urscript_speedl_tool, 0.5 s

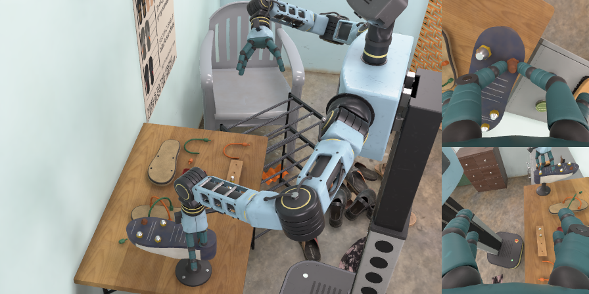R 127 923 1418, -1 51 -86, -97 19 13, 112, tips 19 -66 131, 19 66 131, -19 66 131, -19 -66 131. L -69 1156 915, 0 100 0, 23 0 -97, 11, tips 18 9 131, 19 -18 133, -19 -91 115, -19 95 113. Base. Camera 1341, 0 66 75, 100 0 0

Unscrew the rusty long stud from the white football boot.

speedl(in_tool([0.000, 0.000, 0.000, 0.00, 0.00, 0.00]), a=5) # right
rq_move(0) # right
set_thumb([0.000, 0.000, 0.000]) # right
set_index([0.000, 0.000, 0.000]) # right
set_middle([0.000, 0.000, 0.000]) # right
set_ring([0.000, 0.000, 0.000]) # right
speedl(in_tool([-0.002, 0.006, 0.000, -0.01, 0.00, -0.29]), a=5) # left
rq_move(255) # left
set_thumb([0.002, 0.001, 0.000]) # left
set_index([0.000, 0.000, 0.000]) # left
set_middle([0.000, 0.000, 0.000]) # left
set_ring([0.000, 0.000, 0.000]) # left
set_base([-0.001, 0.000, 0.000])
